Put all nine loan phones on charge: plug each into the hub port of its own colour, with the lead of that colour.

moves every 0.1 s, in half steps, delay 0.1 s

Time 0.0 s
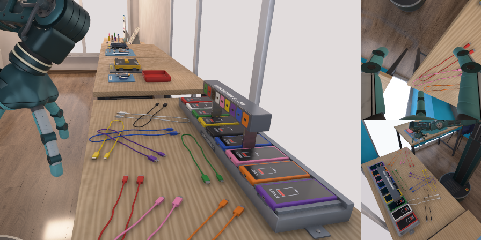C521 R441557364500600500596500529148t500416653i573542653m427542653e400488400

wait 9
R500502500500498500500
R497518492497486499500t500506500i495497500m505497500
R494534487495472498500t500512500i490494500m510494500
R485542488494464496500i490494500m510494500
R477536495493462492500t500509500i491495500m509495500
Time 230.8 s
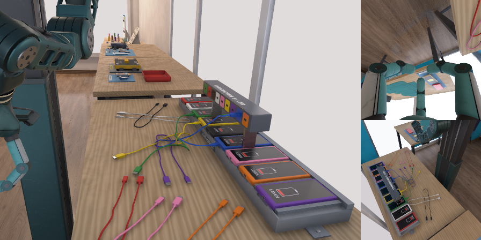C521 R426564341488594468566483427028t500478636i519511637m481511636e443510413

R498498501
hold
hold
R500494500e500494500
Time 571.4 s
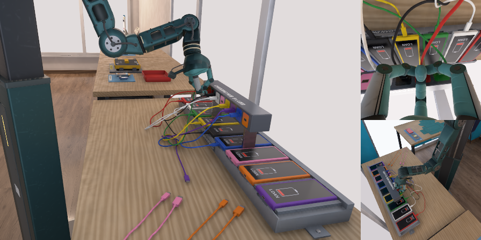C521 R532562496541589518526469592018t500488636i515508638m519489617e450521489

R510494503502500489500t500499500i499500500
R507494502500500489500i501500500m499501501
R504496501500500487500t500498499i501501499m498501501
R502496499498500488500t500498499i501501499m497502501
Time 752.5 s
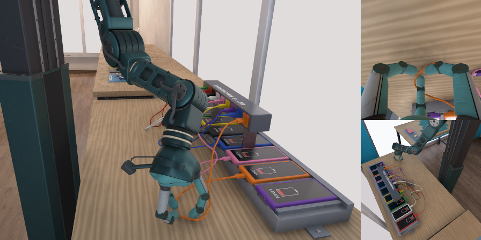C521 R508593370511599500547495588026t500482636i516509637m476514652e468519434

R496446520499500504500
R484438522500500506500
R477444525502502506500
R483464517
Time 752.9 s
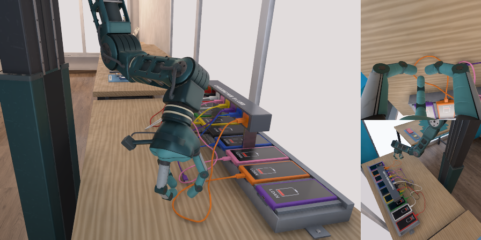C521 R505581375508600500548496588026t500482636i516509637m476514652e465522439

hold
R498498501
R500502500
R499502504500502500500
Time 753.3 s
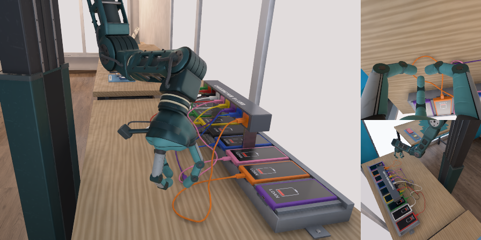C521 R504579376507600500548496587026t500482636i516509637m476514652e465522440

R493500522500504500500
R482498545501506502500
R470500572499510503500
R466502590499514503500
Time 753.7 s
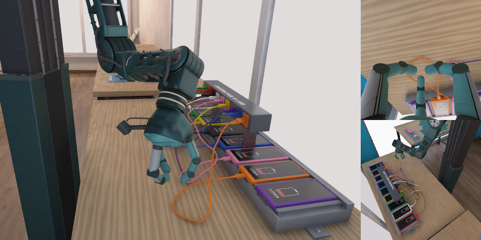C521 R501579384506600500552497585026t500482636i516509637m476514652e460525446

R475506598501514502500
R491512594501514502500
R511522585503512501500
R524528576503510501500
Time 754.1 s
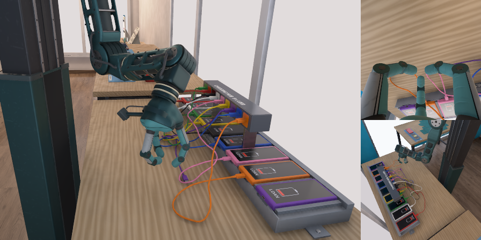C521 R499582404505600499561498579026t500482636i516509637m476514652e453528457

R533530571502510499500
R536530566500508500500
R530534549502506499500
R525538529502504499500
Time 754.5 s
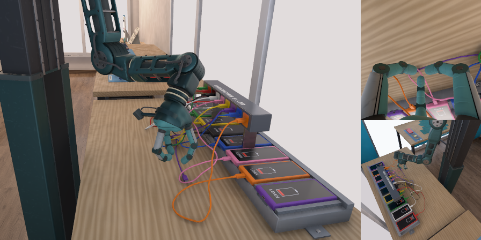C521 R505588417505600498565498576026t500482636i516509637m476514652e454529460

R518538510
R516532497
R514520480
R514506468
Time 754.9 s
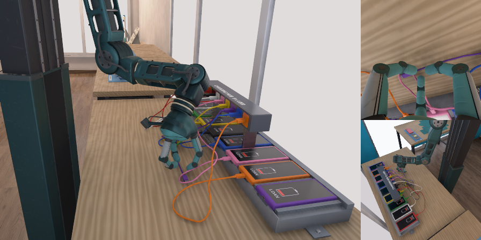C521 R509595417505600499566497575026t500482636i516509637m476514652e458528458

R512500462
R511500460
R512500462
R514500461
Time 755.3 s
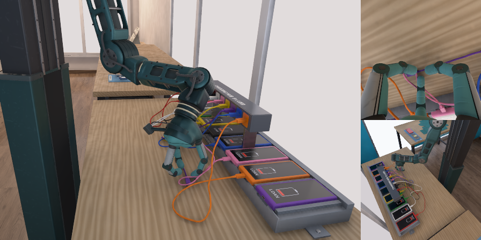C521 R512595409505600499566497575027t500482636i516509637m475514652e463526454

R517500462
R520500461
R520500466
R514498472
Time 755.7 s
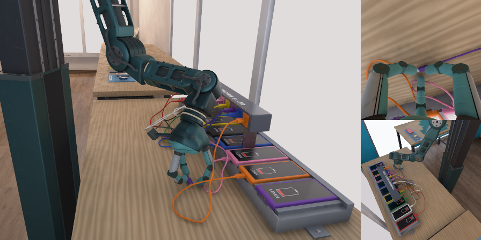C521 R515595401505600499566497575026t500482636i516509637m476514652e469523449

R502494493500502500500
R488490513500504500500
R473478524500510500500
R466462525500518500500
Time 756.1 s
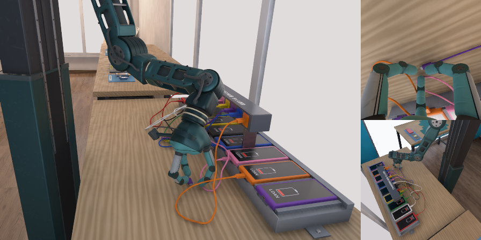C521 R513592402505600499569497573026t500482636i516509637m476514652e467524450

R463458521500530500500
R462466519500538500500
R476480510501528502500
R491492503501512502500
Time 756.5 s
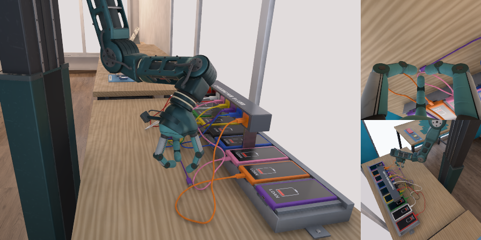C521 R506585406505600498583497556026t500482636i516509637m476514652e462526453

hold
hold
R506510517499506496500
R514518535495514493500
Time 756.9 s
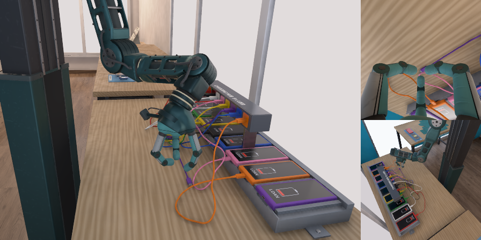C521 R507586407506600497584497554026t500482636i516509637m476514652e462526453

R518526547495518491500
R518528547494518489500
R513532536495516493500
R507532519499510496500
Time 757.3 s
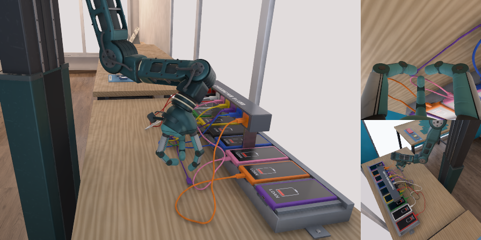C521 R510592416511599492590494543026t500482636i516509637m476514652e461527457

R495526504499506498500
R485516495
R476508491
R473502488499500498500
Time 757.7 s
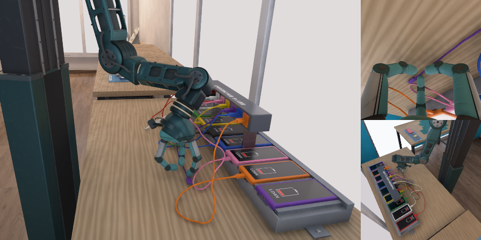C521 R508596415511599491591493541026t500482636i516509637m476514652e459527457

R470500487
R473500490
R490496497499502498500
R505492502496506495500
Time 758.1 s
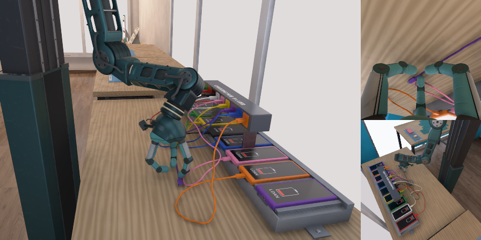C521 R503595414513599491591492540026t500482636i516509637m476514652e455528458

R513478500492510490500
R510468492487516486500
R513472476483524483500
R514484468484528484500
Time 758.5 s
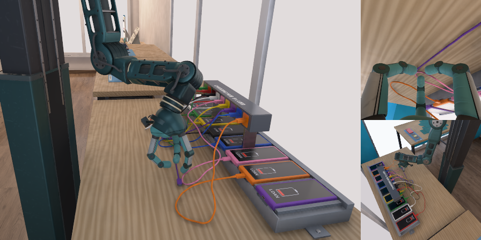C521 R506590411520596481594486531026t500482636i516509637m476514652e453529460

R510494473490520489500
hold
hold
R501500502
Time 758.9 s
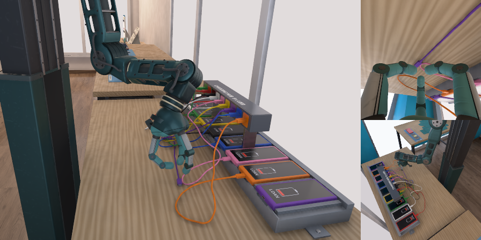C521 R507589408523594474596483523026t500482636i516509637m476514652e454529459

hold
hold
R496504501503504503500
R493508505509508507500
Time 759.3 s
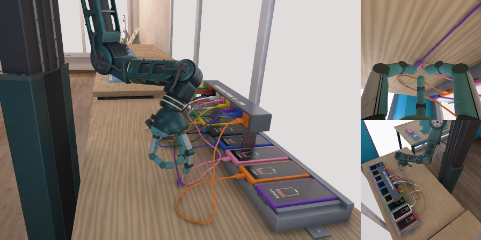C521 R507590408522594475596483522026t500482636i516509637m476514652e454529459

R489510506512512509500
R487512506512514509500
R489514506509512507500
R493514505506506506500
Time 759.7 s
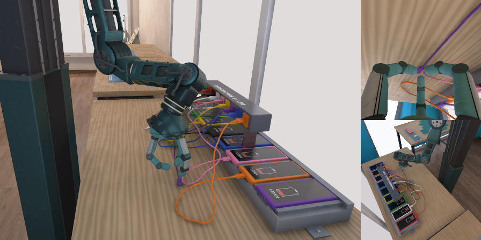C521 R505592409515597480598488512026t500482636i516509637m476514652e457528457

R496514501503502503500
R499514498
R502508487
R502502476
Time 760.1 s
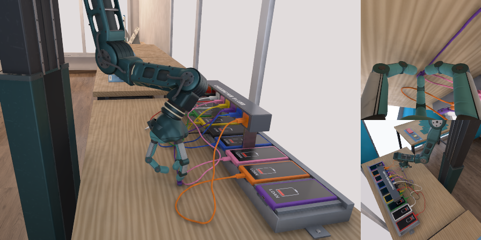C521 R504595409513597482599489511026t500482636i516509637m477514652e458527456

R504502469m500500501
R505502466m499500502
R503502467
R503500467
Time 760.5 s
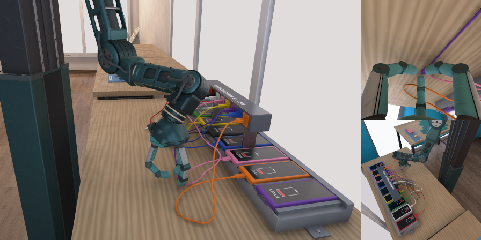C521 R505595402513597482599489511026t500482636i516509637m476514653e461526452

R504500469m500500499
R503498471
R500498483
hold
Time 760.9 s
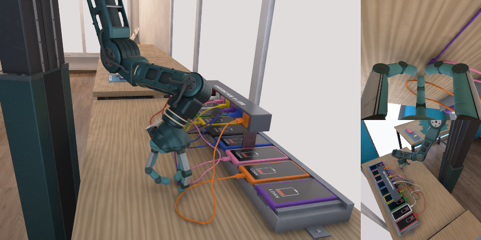C521 R505595397513597482599489511026t500482636i516509637m476514652e464525449

R502500499
hold
R501498504
R500492517
R497484533
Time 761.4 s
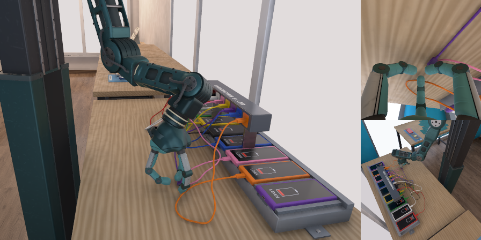C521 R506594398513597482599489511026t500482636i516509637m476514652e463525449

R495486546
R494496551
R496506544
R498512530
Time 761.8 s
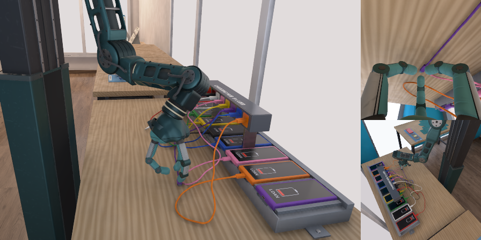C521 R505593407513597481599489511026t500482636i516509637m476514652e459527455

R497516516
R499514504
R500510500
Rm500500501
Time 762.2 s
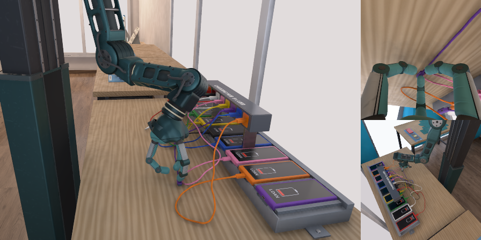C521 R505595409514597481599488511026t500482636i516509637m477514651e458527456

Rm500500502
Rm500500503
R500504500
R498496501m499501504
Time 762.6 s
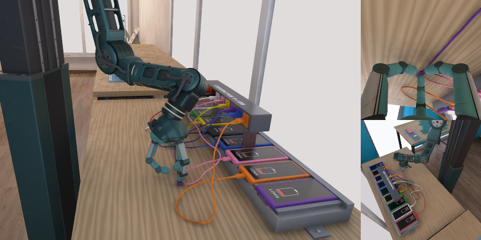C521 R505595409514597481599488511025t500482636i516509637m477513653e458527456

R498486501m498501503
R500478500m498501501
R502476499m500500498
R500486500m501500497
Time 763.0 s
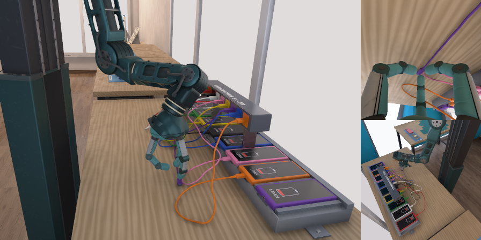C521 R505591409513597482599489511027t500482636i516509637m475514655e458528456

hold
hold
hold
R503500501497508497500m490506492
R506502506494514494500m495503485
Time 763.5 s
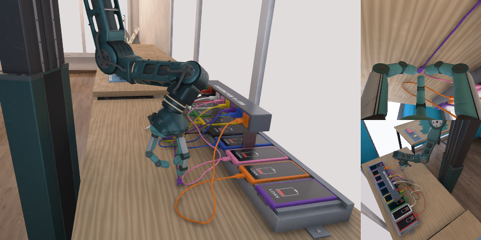C521 R505590409513597481599489511026t500482636i516509637m476514652e458528456

R508504512490522491500m497502485
R511504513488528489500m504498491
R512504515485530488500m508496497
R511506513486528490500m509495499
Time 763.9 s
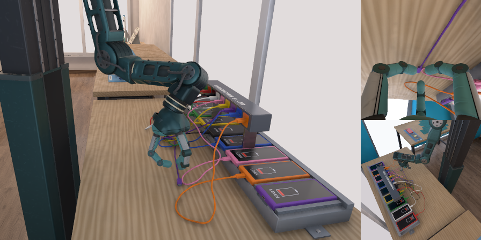C521 R507591411516595471598482495028t500482636i516509637m474515637e457528458

R508504510489520493500t500499500i499500499m502499499
R506502506494514496500t500504498i494496496m504497496
R503502503497508497500t500500501i501500500m502499500
Rt500500501i501501501m504498501
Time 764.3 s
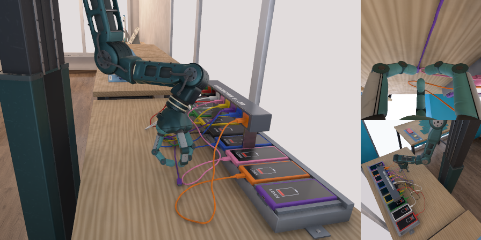C521 R508592413515592463596477483020t500483635i513508635m480512635e457528459

hold
Rt500499500m503498500
Rm502499500
hold
Rt500502500i498499500m502499500
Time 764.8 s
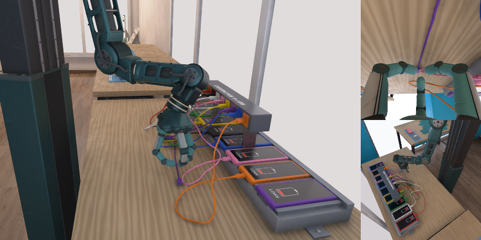C521 R508592413515591462596476482020t500482636i515509636m484509637e456528459

R500508500505502502500t500502499i497498498m503498498
R500518500508504504500t500506496i491495494m509495494
R501524497510504505500t500501499i498499499m502499499
R501526497511504507500t500505498i494497497m506496497
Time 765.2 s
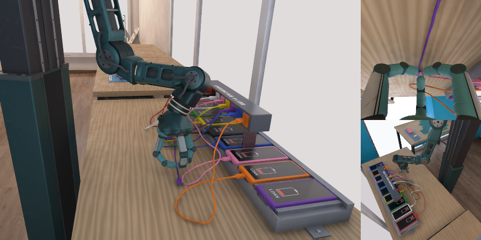C521 R508595413513593466596480479008t500486634i510506633m490506633e459527457

R500522500509502507500t500498503i504502504m497502504
R500516500505500507500t500498502i504502503m497502503
R500508500
R500502500
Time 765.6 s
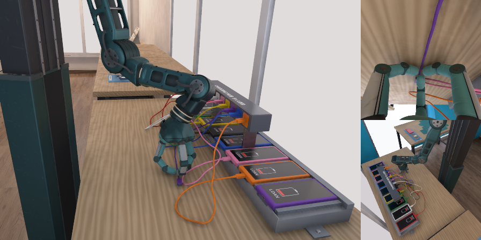C521 R508598413508595470596485478013t500485636i512507636m487507636e463526455

hold
Rt500499501
Rt500502501i498499501m502499500
R500502500t500505501i496498501m504497500
R500504500
Rt500505500i496498500m505497500
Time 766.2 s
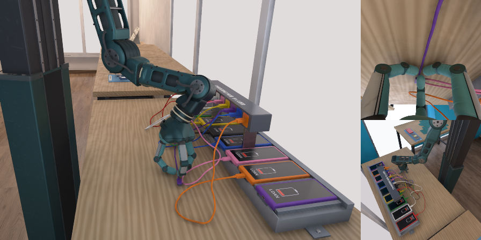C521 R508598413508595470596485478009t500488636i511506636m489507637e463526455

Rt500504500i496498500m505497500
Rt500504500i496498500
Rt500504500i496498500m505497499
Rt500505500i496497500m502499499
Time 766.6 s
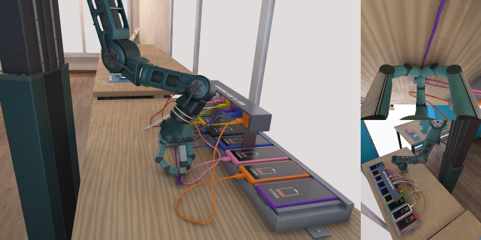C521 R508599413508595470596485478001t500492637i507504637m492505638e463526455

Rt500502498i497498498m504498497
Rt500505496i493496495m508495494
R501504497t500508493i490494491m511493491
R499492496499500496500t500509494i489494492m512493491
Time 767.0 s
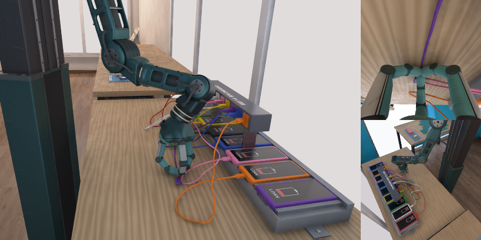C521 R508598413508595470596485478000t500492637i507504637m494504637e463526455

R497480491495500491500
R489482474t500508495i490494493m508495493
R484490459497500499500t500506496i493496495m506497495
R485494450499500503500t500505497i494497496m505497496
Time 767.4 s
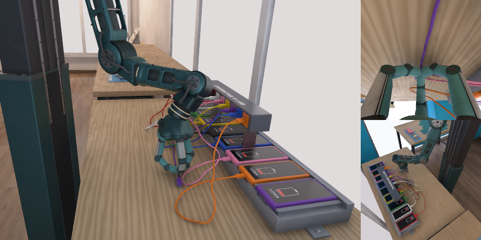C521 R506596409512594468596481478000t500492637i507504637m495503637e460527455

R484496448
R486500454499500503500
R488504466499502504500
R494508487
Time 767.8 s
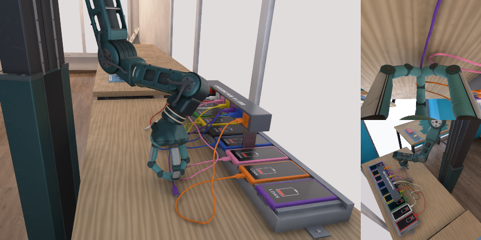C521 R503595400510594468596482478000t500492637i507504637m495503637e462526451

R498510507501500502500
R500508511
R502504506
hold
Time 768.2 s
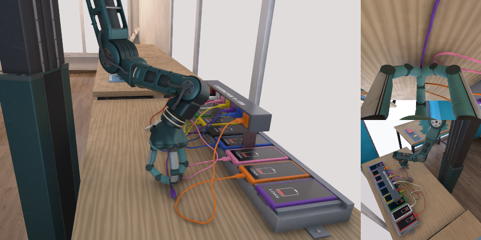C521 R503597400509594468596484478000t500492637i507504637m495503637e462526452

hold
hold
R500502500502500499500m505497496
R500504500t500501498i498499497m501500497
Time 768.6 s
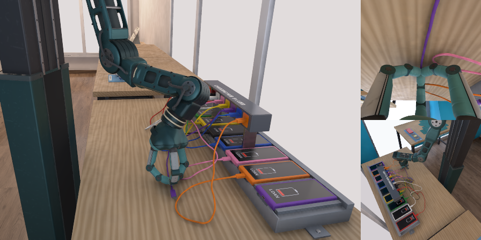C521 R503597400509595469596484478000t500492637i507504637m495503637e462526451

R500504500t500494499i505503499m494504499
Rt500489500i509505499m489506499
Rt500489500i509505500m490506500
Rt500493500i507504501
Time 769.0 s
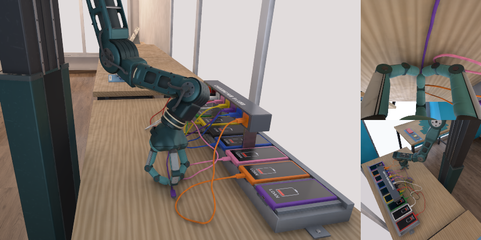C521 R503598400509595469596484478016t500483637i514508636m486508636e462526451

R500498500
R500492500
R498482501498500501500
R499472498496500499500
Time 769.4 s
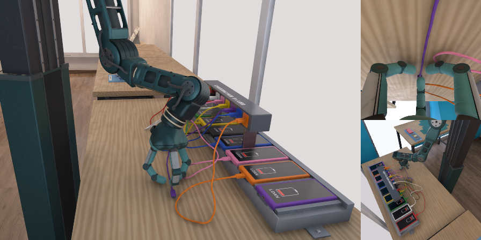C521 R503596400509594468596484478023t500480636i517510636m483510636e462526452

R501470491492504496500
R502472480492510496500
R503480465492516494500
R506488456492520494500
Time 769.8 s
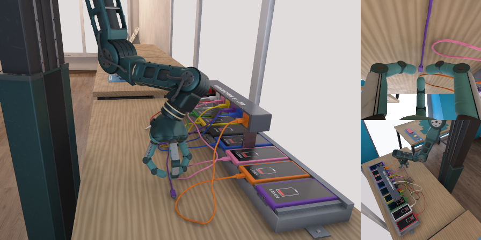C521 R503590396509592463594479473023t500480637i517510636m483510637e462526451

R506496462494516496500
R505498473495512498500
hold
R501498496499502498500
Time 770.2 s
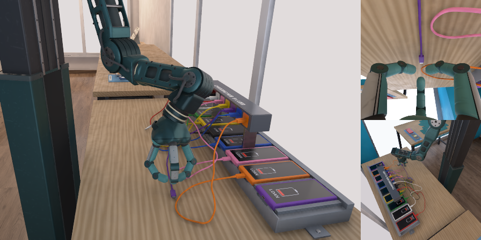C521 R504590390508591459591476465023t500480637i517510636m483510637e464525448

hold
hold
hold
R503512501503498503500
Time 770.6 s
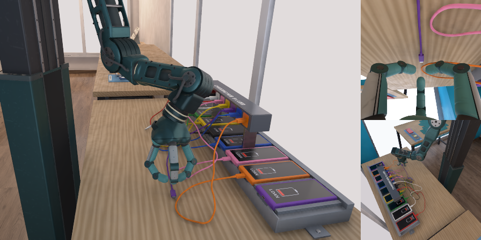C521 R504589389509591459591476465023t500480637i517510636m483510637e464525448

R504524501506496506500
R504530501509496507500
R504530499508496506500
R502526499
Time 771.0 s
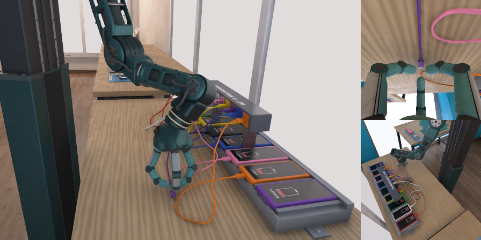C521 R505595390505593464592482467023t500480637i517510636m483510637e468523445

R500518500
R499510503
hold
R500500500
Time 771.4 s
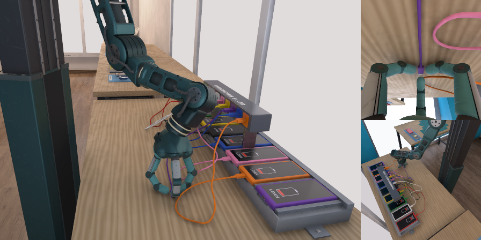C521 R505598390505593464593482467023t500480637i517510636m483510637e469522444

hold
Rt500503500i498499500m502499500
R500502500t500506500i496497500m504497500
hold
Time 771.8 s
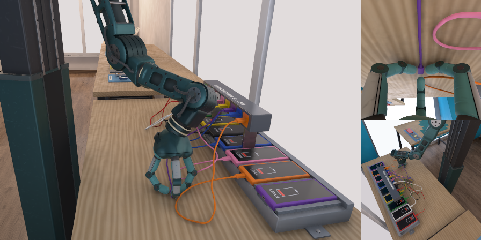C521 R505598390505593465593482467019t500482637i516509637m484509637e469522444

R502502499t500505500i496497500m504497500
Rt500501500i498499500m504497500
Rt500499500i500500499m504497500
R500502500i500500499m505497500
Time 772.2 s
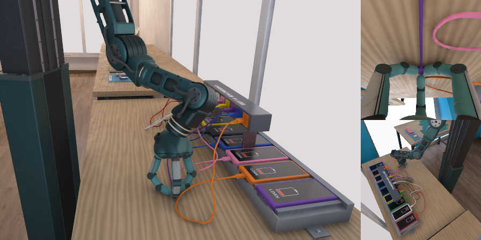C521 R505598390505593465593482467012t500485637i514508637m489506637e469522444

Rm505497500
hold
R499504503505500502500m504498500
R499506503511500502500t500503499i498499499m502499499
